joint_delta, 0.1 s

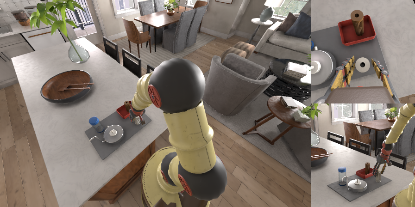R joints 16 -15 43 120 1 11 -1, 458 -119 84, 35 -10 -93, -27 -96 0, 59. Torso joints 264. Camera 28 134 834, 43 -46 -77, -73 -68 0

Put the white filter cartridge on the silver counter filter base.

R498510509495482482518460
